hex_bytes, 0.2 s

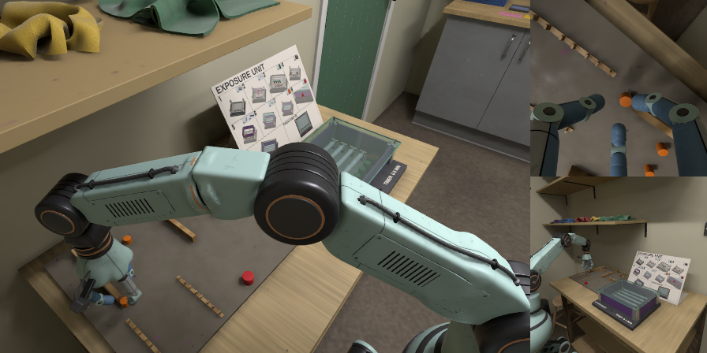R -277 626 352, 4 100 -2, -84 5 53, 35, tips 0 -26 146, 22 13 147, -22 13 146. Base. Camera 690, 1 66 75, 100 -2 0

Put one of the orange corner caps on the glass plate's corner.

80480380D800800800C06800800800800800800800800800800800800
